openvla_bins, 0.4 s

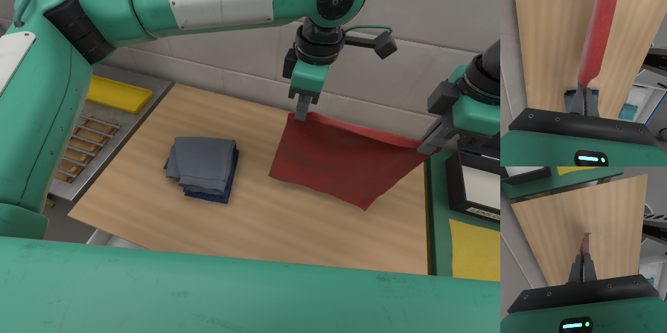R 311 -38 415, 1 53 85, -34 80 -50, 4. L 101 -107 460, 0 53 85, -34 79 -50, 5. Base. Head 5 57. Camera 1438, 0 -54 -84

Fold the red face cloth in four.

128 128 128 128 128 128 0 128 128 128 128 128 128 0 128 128 128 128 128
